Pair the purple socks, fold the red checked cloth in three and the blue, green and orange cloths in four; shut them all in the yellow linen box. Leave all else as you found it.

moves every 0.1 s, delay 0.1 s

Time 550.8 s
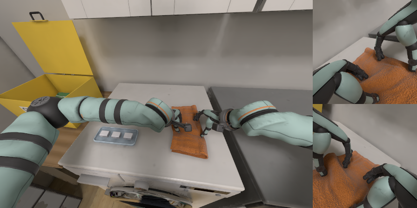C541 R544589315469595502494496600065t513500605i518578606m503578605e623552254 L523590317531595496472505404041t515483605i517432606m504426605e428549300 E506524

R499500500t501518499i500489500m500494499 Lt498495498i500508498m500512499
Rt501519499i500488500m500493500 Lt498499500i500504499m499509500
R499500499t500514498i500491499m500493500 L499502499t498502501
R499500499i500493499m500491500 L499502499m499503501
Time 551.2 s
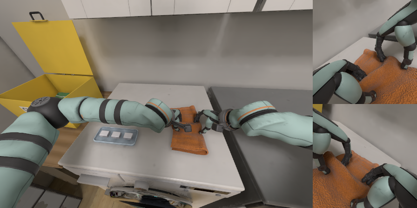C541 R544589315469595502494496600040t514517605i518567606m504572605e623552254 L523590317531595496472505404027t514478603i517440605m504436604e428549300 E506524

Ri500495499m500491500 Lm500503500
R499501500t499500500 Lt499503500
Rt499499500i500499500m500495500 Lm500503500
Rt499498501
